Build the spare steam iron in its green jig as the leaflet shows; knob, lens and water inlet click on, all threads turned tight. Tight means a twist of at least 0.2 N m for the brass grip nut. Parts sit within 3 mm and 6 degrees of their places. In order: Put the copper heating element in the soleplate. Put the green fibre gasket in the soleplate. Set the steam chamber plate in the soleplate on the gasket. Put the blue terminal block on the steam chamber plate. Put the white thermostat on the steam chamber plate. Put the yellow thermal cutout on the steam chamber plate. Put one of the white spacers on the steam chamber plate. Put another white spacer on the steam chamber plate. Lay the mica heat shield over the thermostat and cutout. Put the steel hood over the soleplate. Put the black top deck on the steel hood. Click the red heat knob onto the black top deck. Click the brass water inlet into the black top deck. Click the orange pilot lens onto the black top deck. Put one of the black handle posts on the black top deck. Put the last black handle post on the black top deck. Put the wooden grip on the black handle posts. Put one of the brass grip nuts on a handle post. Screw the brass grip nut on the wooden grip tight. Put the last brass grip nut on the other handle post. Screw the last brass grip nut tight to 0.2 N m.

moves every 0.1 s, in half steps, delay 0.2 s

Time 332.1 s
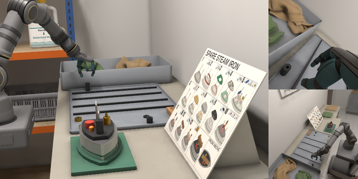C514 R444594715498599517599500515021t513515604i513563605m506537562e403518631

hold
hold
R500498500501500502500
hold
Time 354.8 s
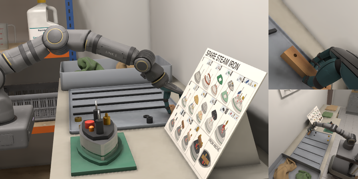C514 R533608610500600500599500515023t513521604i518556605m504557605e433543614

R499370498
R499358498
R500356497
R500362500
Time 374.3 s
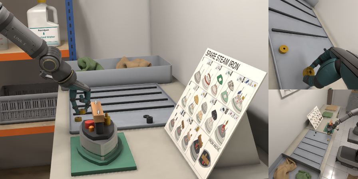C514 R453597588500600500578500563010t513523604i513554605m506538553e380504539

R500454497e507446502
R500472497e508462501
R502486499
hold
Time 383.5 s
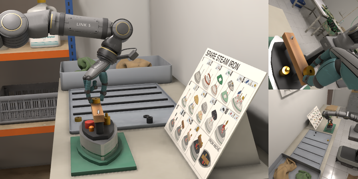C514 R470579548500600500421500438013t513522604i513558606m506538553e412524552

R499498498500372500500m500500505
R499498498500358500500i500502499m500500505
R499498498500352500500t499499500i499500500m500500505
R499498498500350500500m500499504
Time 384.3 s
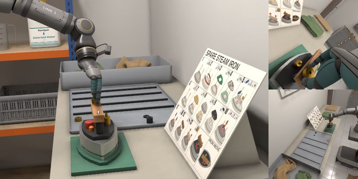C514 R470578547500600500546500411019t513517604i512562605m506536562e385497548

R498502501501356502500
R498500501502374499500
R502496499503394498500
R503496498502410496500
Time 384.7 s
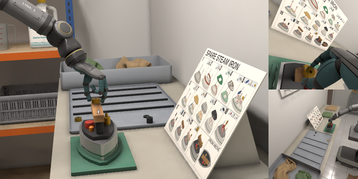C514 R469579548498600500593501462019t512517604i512562605m506536562e380491538

R505496496500418497500
R505496496500418497500
R505496496502418499500
R504496499502414499500
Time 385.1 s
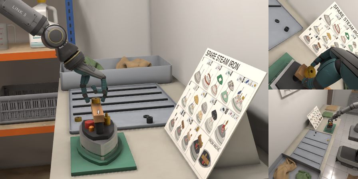C514 R469579548499600499598501522019t512517604i512562605m506536562e381489524

R504496502503402500500
R504496502503382500500
R504496502503364500500
R504496499504354499500
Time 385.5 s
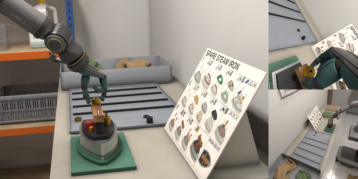C514 R469579548499600499581501558019t512517604i512562605m506536562e385490517

R503498498503350498500
R502500496502350499500
R499502496500360500500
R499502496498374501500
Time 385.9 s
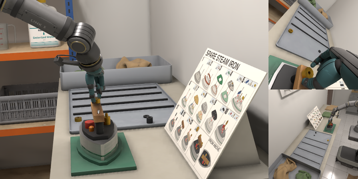C514 R470578548500600500519500598019t512517604i512562605m506536562e398499508

R498502497500400503500
R499500498501424502500
R499500498500452500500
R499498498500474500500
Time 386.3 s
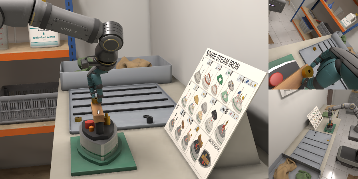C514 R470578548500600500445500583019t512517604i512562605m506536562e414514510

hold
hold
hold
R500500500
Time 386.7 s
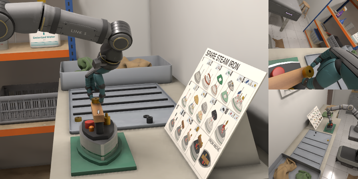C514 R470578548500600500432500574019t512517604i512562605m506536562e416517511

Rt500505500i500495500
hold
Ri500495500
Rt500504500i500495500
R500500500t500499500i500495500
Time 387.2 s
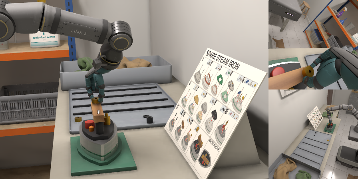C514 R470579548500600500432500574013t513521604i513558605m506536562e416517511

Rt500503499i500497499
Rt501508498i502493498m500500498
Rt501514496i502489496m500500497
Ri502488496
Rt501513497m500500497
R499500498500502500500i502488497m500500497
R499500498500506500500
R500500497500516500500m500500497
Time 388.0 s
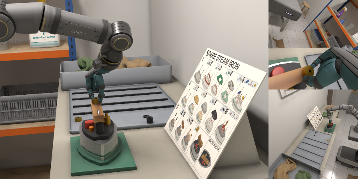C514 R470579548500600500432500574010t513523604i513555605m506536559e416517511

R500500497500528500500
R499500498500548500500
R500498500500568500500m500500498
R500500500500594500500
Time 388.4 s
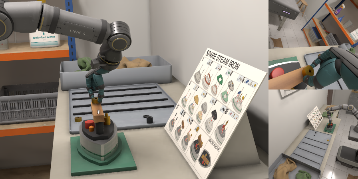C514 R470579548500600500437500578010t512523604i513555605m506536556e415515511

R500500500500618500500
R499500498500636500500t504513496m500501499
R499500498500644500500
R499500498500638500500
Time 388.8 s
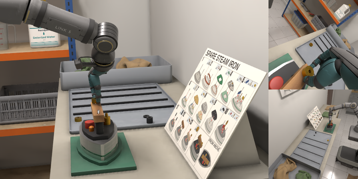C514 R470579548500600500477500597010t511522604i514554605m506536554e407506507

R499500498500624500500
R499500498502606499500
R499498498502588499500
R500498500502572499500
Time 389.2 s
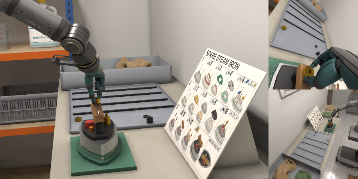C514 R470579548500600500556501583011t511522604i514554605m506537553e390493512

R498500501500560500500
R500500503500552500500
R500500503500548500500
R500500503500548500500
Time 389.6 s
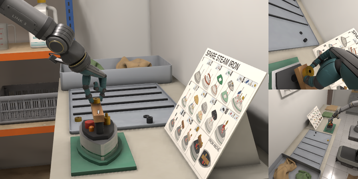C514 R470579547500600500585500553010t512523604i514555605m506537553e384490518

R500500503498546501500t505513497
R500500503498546501500
R500500503498546501500
R500500503500550500500
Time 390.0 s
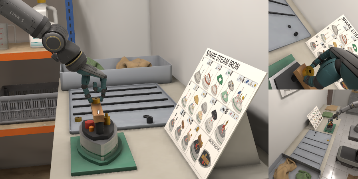C514 R470579547500600501595500532010t512523604i514555605m506537553e382489522

R500500503499554498500
R500500503497562500500
R502500503497570500500
R502500503497580500500
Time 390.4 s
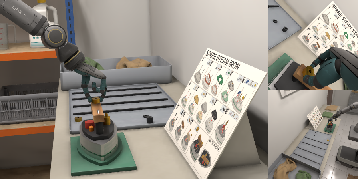C514 R469579547500600501600500502010t513524604i513555605m506537553e379489530

R504498502497592500500
R504498502496608501500
R504498502496622501500
R504498502496636501500
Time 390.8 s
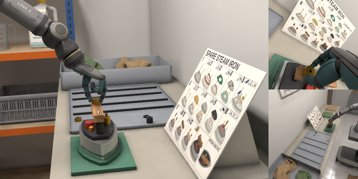C514 R469579547499600502594501465010t513524604i513555605m506537553e380490536

R502500503497644500500
R502500503497650500500
R502500503497652500500
R502500503497652502500
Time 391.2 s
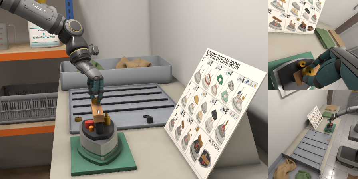C514 R470579547500600501540501408010t513523604i514554605m506537553e389501552

R502500503500652503500
R502500503500642503500
R501500502500628503500
R501500502500602503500
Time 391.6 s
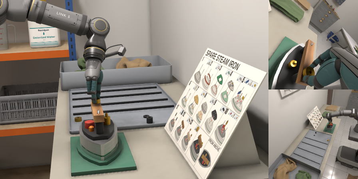C514 R470579547501600500468501405010t513523604i513555605m506537553e401513556

R500500500500578503500
R500500500500550503500e534528463
R500500500500528503500
hold
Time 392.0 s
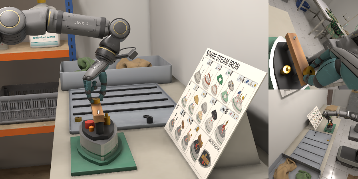C514 R470579548501600500419501441010t513524604i513556605m506537553e413525550

hold
hold
hold
R500500500500494500500t502508498i501490497
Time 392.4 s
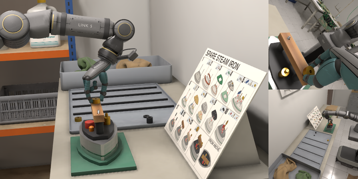C514 R470579548500600500412500452010t514524604i513556605m506537553e415526547

R500498500500486500500t500502499i500497499
R500498500500474500500t500499500i500501500
R502498499500460500500t500499500i500501500
R500500500500440500500t500498500i501502500
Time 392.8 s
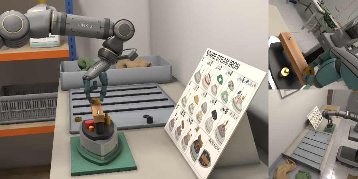C514 R470579548500600500413500450010t514524604i513556605m506537553e415526547

R500498500500418500500t500497500i501502500
R500498500500392500500t499495500i500504500m500500502
R499498498500372500500m500500505
R499498498500358500500
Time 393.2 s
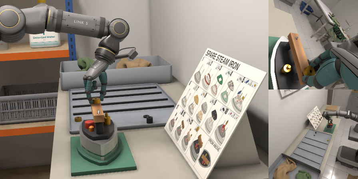C514 R470579548500600500431500428014t514521604i514559606m506537553e410522551

R499498498500352500500i499500500m500500505
R499498498498350501500t499499500m500500504
R500500500500348500500m500499504
R498500501500348500500
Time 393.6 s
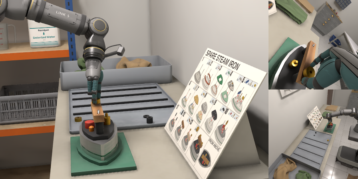C514 R470579548500600501505500400019t513518604i513562606m506537559e393504552

R498502501500350500500
R498502501500352500500
R498502501500356500500
R498500501502374499500
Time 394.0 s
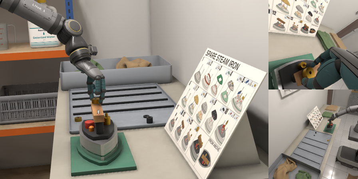C514 R470579547499600500577501436019t513517604i513562606m506536562e382493540

R500496500502394499500
R503496498502412496500
R505496496500420497500
R505498496500420497500
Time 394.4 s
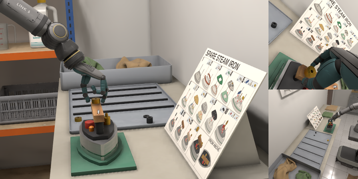C514 R469579548498600500600502493019t513517604i513562606m506536562e380490531

R505498496502418499500
R504496499502414499500
R504496499503402500500
R504494502503384500500
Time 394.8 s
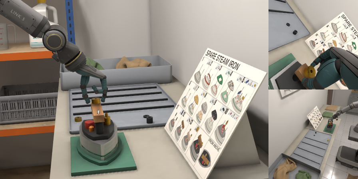C514 R469579548499600499591501541019t513517604i513562606m506536562e383490519

R503496500504366499500
R503496500504354499500
R502498496503350498500
R502500496502350499500
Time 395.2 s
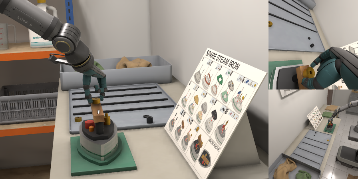C514 R470579548499600499550501587019t513517604i513562606m506536562e394496509

R499502496500358500500
R499502496498372501500
R499502496498396501500
R500500497498422501500
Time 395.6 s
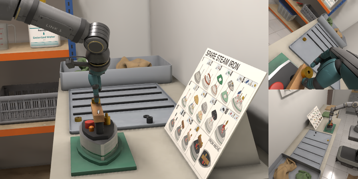C514 R470578548501600500472500596019t513517604i513562606m506536562e409510506

R499500498500448500500
hold
R500500500500488500500
hold
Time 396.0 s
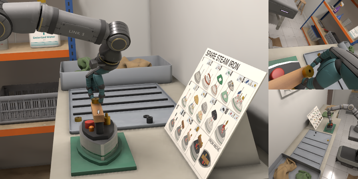C514 R470579548500600500436500577019t513517604i513562606m506536562e415517510

hold
hold
Rt500502500i500496500
Rt500504500i500494500
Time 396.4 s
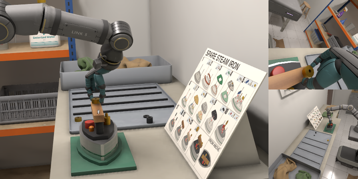C514 R470579548500600500432500573019t513517604i513562606m506536562e416518510

R499500498i500494500
Rt500504500i500494499
Rt500503500i500497499
Rt500499500
Rt500504499i501493499
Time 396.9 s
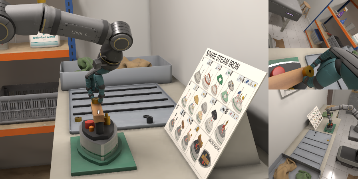C514 R470579548500600500432500573011t513522604i513555605m506536562e416518510

Rt501509498i502488497m500500498
Rt501513497i502485496m500500497
hold
Rm500500497
R502500499500504500500t501512497
R502500499500510500500i503485496m500500497
R499500498500522500500
R499498498500536500500
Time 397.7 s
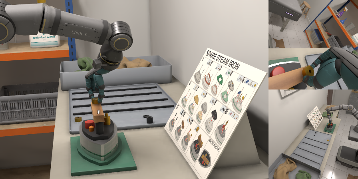C514 R470579548500600500433500574010t513522604i513554605m506536558e416517510

R500500497500556500500m500500497
R500500497500576500500
R500500497500604500500
R500500497501628502500
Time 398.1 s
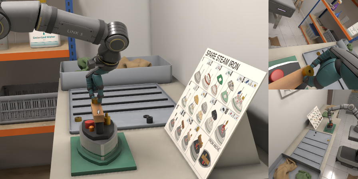C514 R470579548500600500449500586010t512522604i514554606m506536555e411512507

R499500498501642502500t503513497i501486495m500501499
R499500498500646500500
R498500497500634500500
R498500497500618500500t505514496i501488496
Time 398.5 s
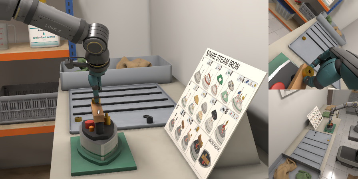C514 R470579548500600500513500599011t511521604i514553605m506537553e398499506

R498500497502598499500
R499500498502582499500
R500500500500568500500
R498500501500558500500
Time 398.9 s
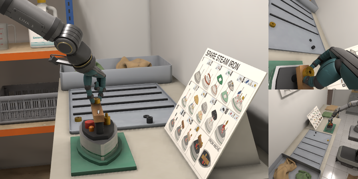C514 R470579548500600500570500572011t512522604i513554605m506537553e387492513

R498500501500552500500
R498500501500548500500
R498500501500548500500
R498500501500548500500
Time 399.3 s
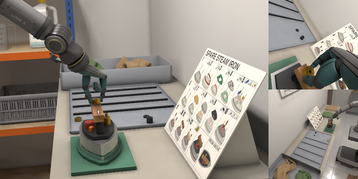C514 R470579547500600500588500548010t513523604i513554605m506537553e384490518

R500500503500548500500
R500500503500548500500
R500500503498550501500
R500500503498556501500
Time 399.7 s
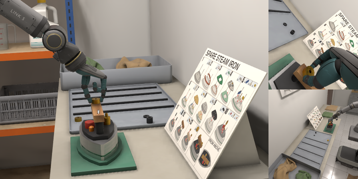C514 R470579547500600501598500520010t513523604i513554605m506537553e381489525

R498500501498566501500
R498498501497574500500
R501498502497586500500t502511497i502486495
R501498502497598500500
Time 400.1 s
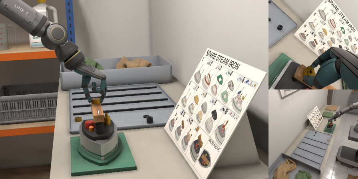C514 R470579547499600501600501494010t513523604i513554606m506537553e380489530

R501498502497616500500
R501498502497630500500
R501498502497640500500
R500498503497648500500
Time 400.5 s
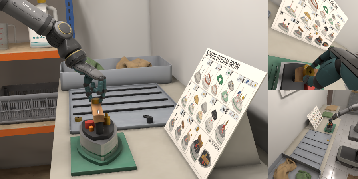C514 R470579547499600501585501447010t513523604i513554605m506537553e381492539

R500500503497650500500
R500500503498652501500
R500500503498654501500
R501500504500650503500
